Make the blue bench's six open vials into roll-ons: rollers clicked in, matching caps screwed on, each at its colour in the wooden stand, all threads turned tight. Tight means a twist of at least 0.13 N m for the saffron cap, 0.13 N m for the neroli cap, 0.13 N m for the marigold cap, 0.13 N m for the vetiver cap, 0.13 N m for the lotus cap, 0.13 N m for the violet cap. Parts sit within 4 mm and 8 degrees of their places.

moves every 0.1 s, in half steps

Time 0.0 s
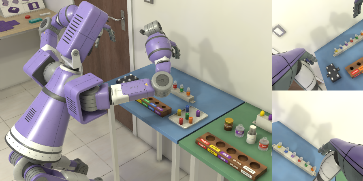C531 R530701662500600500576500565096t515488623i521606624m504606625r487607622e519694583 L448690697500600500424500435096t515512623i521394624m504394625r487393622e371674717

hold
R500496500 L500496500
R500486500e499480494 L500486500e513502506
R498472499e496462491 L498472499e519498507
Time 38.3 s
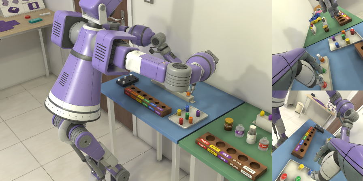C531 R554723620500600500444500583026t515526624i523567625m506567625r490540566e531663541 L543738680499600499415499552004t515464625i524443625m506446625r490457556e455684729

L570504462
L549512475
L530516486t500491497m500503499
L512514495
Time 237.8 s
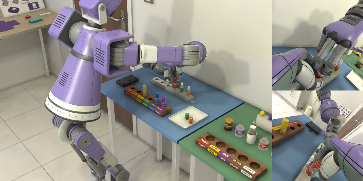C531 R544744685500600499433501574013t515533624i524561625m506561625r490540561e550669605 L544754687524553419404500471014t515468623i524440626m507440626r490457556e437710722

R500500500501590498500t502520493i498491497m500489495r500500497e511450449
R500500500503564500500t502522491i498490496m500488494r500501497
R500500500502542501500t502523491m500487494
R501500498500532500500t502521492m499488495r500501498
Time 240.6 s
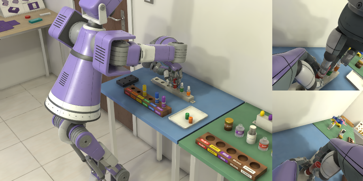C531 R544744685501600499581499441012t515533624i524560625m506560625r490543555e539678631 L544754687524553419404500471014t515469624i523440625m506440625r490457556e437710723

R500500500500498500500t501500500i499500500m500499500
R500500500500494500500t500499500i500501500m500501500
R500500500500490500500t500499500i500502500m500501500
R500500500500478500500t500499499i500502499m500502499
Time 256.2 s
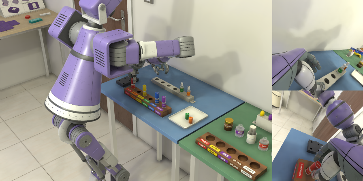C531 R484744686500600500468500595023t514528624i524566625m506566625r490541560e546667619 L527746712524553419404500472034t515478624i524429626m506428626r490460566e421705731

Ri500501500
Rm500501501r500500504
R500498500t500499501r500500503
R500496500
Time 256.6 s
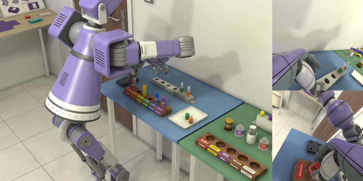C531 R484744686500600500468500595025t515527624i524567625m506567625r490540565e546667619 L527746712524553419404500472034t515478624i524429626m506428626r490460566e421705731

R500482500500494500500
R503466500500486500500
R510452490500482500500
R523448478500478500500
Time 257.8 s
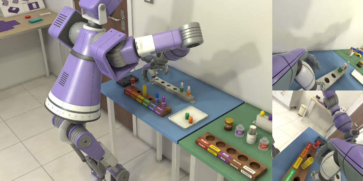C531 R508735663500600500436500577026t515526625i524567625m506567626r490541566e549642593 L527746712524553419404500472034t515478624i524429626m506428626r490460566e421705731

R558504442500480500500e501580385
R567508431499478502500e490576386 L500502497
R575506424500476500500e482548402 L510502488
R576506426500476500500 L523500475
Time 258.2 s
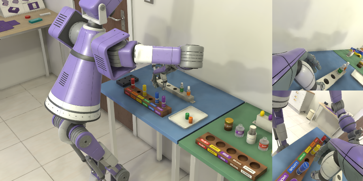C531 R522736649500600500425499566026t515526625i524567625m506567626r490541566e548656571 L528746710524553419404500472034t515478624i524429626m506428626r490460566e422705731

R579506425498474499500 L536502459
R578506424498474499500 L545500451
R576506426498476499500e485504467 L548502444
R578508424498476499500e487502474 L548504444
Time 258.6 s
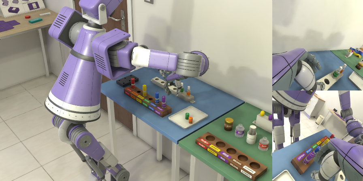C531 R538737633499600500415499553026t515526625i524567625m506567626r490541566e544659560 L537747700524553419404500472034t515478624i524429626m506428626r490460566e429706729

R578510427500476497500e493502486 L548504444
R575518430498474499500e498506496 L547504446
R558536444498476499500e507510514 L546506444
R542552462498476499500 L541510443
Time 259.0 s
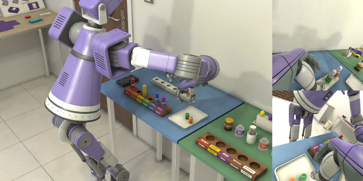C531 R552742620499600501407499538026t515526625i524567625m506567626r490541566e543660558 L547748688524553419404500472034t515478624i524429626m506428626r490460566e438707725

R524552481498478499500 L532512451
R508542494498482499500 L518516466
R500524500 L507510482
hold
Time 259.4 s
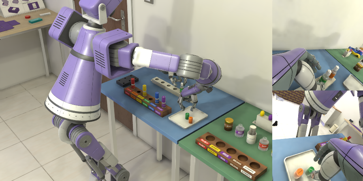C531 R553749618499600500404499528026t515526625i524567625m506567626r490541566e545663563 L550750682524553419404500472034t515478624i524429626m506428626r490460566e443708721

hold
hold
R502516501 L502506494
R502530501 L506510487
R502540501 L508516478500498500500
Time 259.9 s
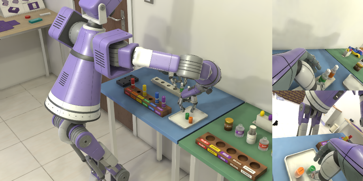C531 R554752618500600500404500528026t515526625i524567625m506567626r490541566e546664564 L551751681524553419404500472034t515478624i524429626m506428626r490460566e444709720

R502536501500500497500 L509516476
R500530500 L506516479
R500522500 L505510484
L503506490
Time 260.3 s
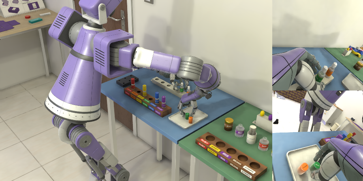C531 R554759618501600500404501528026t515526625i524567625m506567626r490541566e546667567 L552754677524553419404500471034t515478624i524429626m506428626r490460566e446710717

R500504500 Le503496500
hold
hold
Rt500504500i500498501m500497500
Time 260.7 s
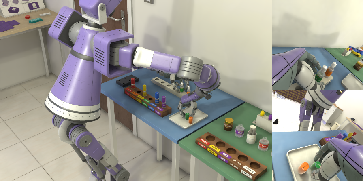C531 R554759618501600500404501528026t515526625i524567625m506567626r490541566e546667567 L552754676525553419404500471034t515478624i524429626m506428626r490460566e446710717

Rt500506500i500496501m500495500
Rt500506500i500495500m500494500
Rt500505500i500493500m500494500
Rt500506499i499495499m500497499
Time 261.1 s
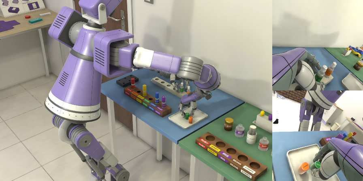C531 R554759618501600500404501528016t515532625i524563626m506562626r490541566e546667567 L552754676525553419404500471034t515478624i524429626m506428626r490460566e446710717

Rt501514495i499493497m500495497r500500497
R501498498t502520492i498491496m500493495
R501486498500498500500t502516494i499493497m500494497r500500497
R500470500t503518493i498490497m499491496r500500497
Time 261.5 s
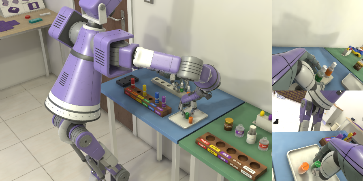C531 R554758618501600500404501527012t515534624i524562625m507561624r490541563e546667567 L552754676525553419404500471034t515478624i524429626m506428626r490460566e446710717

R500450500500496500500t503519493r500500497
R499432502500496500500
R498414512499496502500i498489496r500500497
R500406526499494502500e500466497
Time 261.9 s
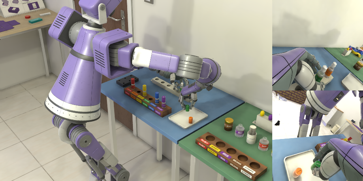C531 R554745619501600500403501525012t515535624i524562625m506561624r490541560e545662562 L552754676525553419404500471034t515478624i524429626m506428626r490460566e446710717

R500426557e511472527
R498452584502494501500r500501498e523482560
R498480604e527492584
R498492610500494500500
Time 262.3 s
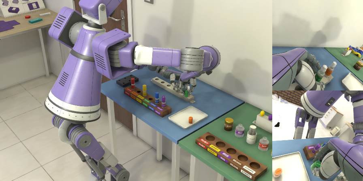C531 R554734634500600500402500521012t515535624i524562625m506561624r490541557e548658573 L552754676525553419404500471034t515478624i524429626m506428626r490460566e446710717

R497500611500494500500r500501499
R496502606
R498502607500496500500e503508601
R498500604500494500500e496508603
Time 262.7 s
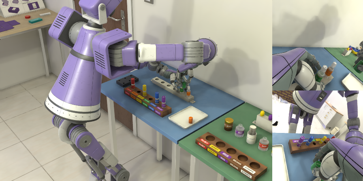C531 R553734656500600499402500518012t515535624i524562625m506561624r490542556e551660594 L552754676525553419404500471034t515478624i524429626m506428626r490460566e446710717

R497504598501494498500e491510599
R497508580501496498500e487514582
R498514553
R499516530502498501500
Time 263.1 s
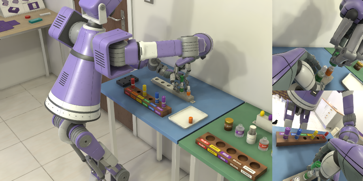C531 R552735673500600499401500515012t515535624i524562625m506561624r490542556e549663612 L552754676525553419404500471034t515478624i524429626m506428626r490460566e446710717

R501516511
hold
hold
hold
R500502500 Lt500496500i500505500m500506500
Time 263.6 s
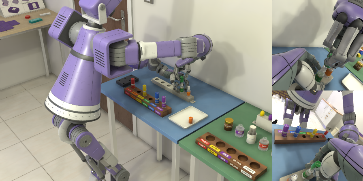C531 R552737675499600500401499514012t515535624i524562625m506561624r490542556e548665614 L552754676525553419404500471034t515478624i524429626m506428626r490460566e446710717

R500508500500500497500
R500512500 Lt500496500i500506500m500506500
R501512498 Lt500496501i500506500m500506500
R501512498 Lt500496500i500506500m500506500
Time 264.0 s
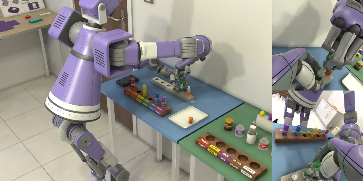C531 R553739675500600500401500514012t515535624i524562625m506561624r490542556e548665614 L552754676525553419404500471023t515473624i524435626m506436626r490460566e446710717

R500512500 Lt500496500i500506500m500506500
R500512500 Lt500495500i500506500m500506500
R500512500 Lt500499500i500506500m500501499
R500512500 Lt500497499i500502499m500502498
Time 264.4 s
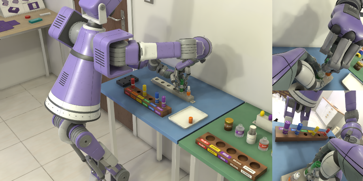C531 R553741675500600500401500514012t515535624i524562625m506561624r490542556e548667615 L552754676525553419404500471016t515472625i524441626m506440626r490460566e446710717

R500512500 Lt501491497i499503498m500504497r500500498
R500512500 Lt502486496i499504498m500506498r500500497
R500512500 Lt502486496i498506498m500506498
R500512500 Lr500500497
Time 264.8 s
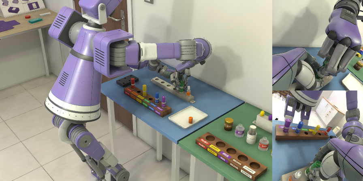C531 R553744675500600500401500514012t515534624i524561625m506561624r490542556e547669615 L552754676525553419404500471014t515470624i524441626m506440625r490460564e446710717

R500512500 Lr500500497
R500500500 Lt501488497
Lr500500497
hold
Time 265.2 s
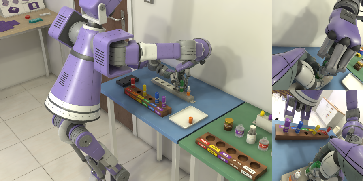C531 R553744675501600500401501514012t515534624i524561625m506561624r490542556e547669615 L552754676525553419404500471014t515470624i523441626m506440625r490460560e446710717

Lr500499497
hold
hold
R501500498500524500500t502521492i498488496r500501499 Lr500499498
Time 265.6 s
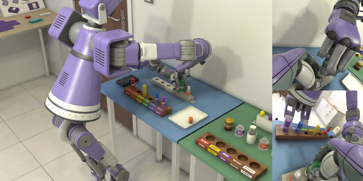C531 R553744675500600500401501514012t515534624i524561625m506561624r490542556e547669615 L552754676525553419404500471014t515470624i523441626m506440625r490459558e446710717

R500500497500550500500t502522491i498487495m500491496
R500500497500578500500t503523491m500490496e517482419
R500500497501596498500 Lr500498499
R498500499503608500500e511464408
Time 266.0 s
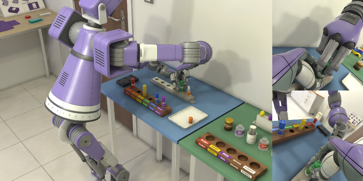C531 R553744675501600499420501560011t513534624i524560625m506561625r490543555e551666601 L552754676524553419404500471014t515470624i523441626m506440625r490458556e446710717

R498500499503606500500
R498500499502582501500
R500500500502556501500
R500500500502542501500e499456504
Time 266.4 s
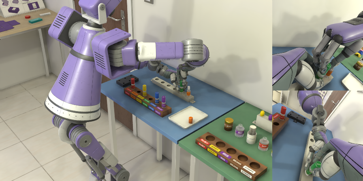C531 R552744674500600500468501595011t513534624i524560625m506561625r490543555e551657591 L552754676524553419404500471014t514470624i523441626m506440625r490456555e446710717

R499500502500538500500
R500500500498538499500t506523491e492434538
R501500498498536499500e492448532
R501500498500528500500e495470516
